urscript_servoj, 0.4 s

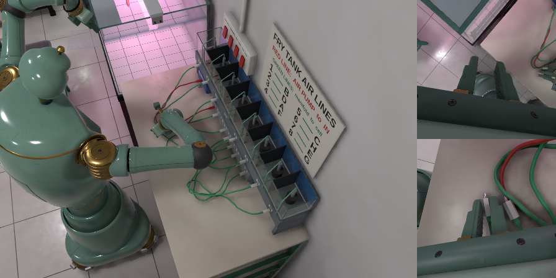R joints 92 47 -114 115 99 -45 -14, 402 -108 17, -1 49 -87, 100 0 -1, 12. L joints 122 53 -74 117 150 -134 115, 434 237 383, 35 0 -94, 1 -100 0, 26. Torso joints 317. Base. Camera -122 -835 1351, 41 33 -85, 65 -76 2
servoj([1.6129, 0.8167, -1.9965, 2.0129, 1.7308, -0.7914, -0.2404]) # right
rq_move(226) # right
servoj([2.1288, 0.9286, -1.2882, 2.0336, 2.6259, -2.3440, 2.0145]) # left
rq_move(194) # left
set_torso([0.317])
set_base([0.000, 0.000, 0.0000])

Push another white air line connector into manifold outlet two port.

servoj([1.6262, 0.8252, -1.9944, 2.0278, 1.7393, -0.8017, -0.2324]) # right
rq_move(255) # right
set_base([0.000, 0.000, -0.0001])
